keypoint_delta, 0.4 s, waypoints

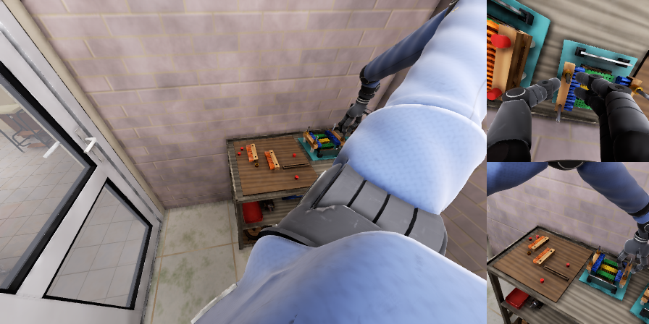R 641 576 854, -1 100 0, -94 -1 -34, 25, tips 0 -25 177, 15 23 178, -15 22 178. Base. Head -46 44. Camera 735, 0 71 71, 100 0 0

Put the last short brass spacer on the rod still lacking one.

R347482456506500501497501498t500500500i500501500m500501500 B500500500
